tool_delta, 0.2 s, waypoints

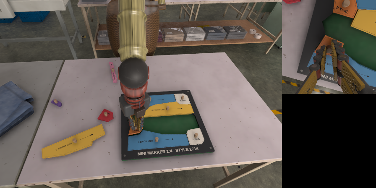R -19 542 303, 0 100 0, 88 0 47, 11. Base. Camera 1401, 1 76 65, 100 -1 0

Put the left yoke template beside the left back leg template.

R500500503500500503490 B500500500
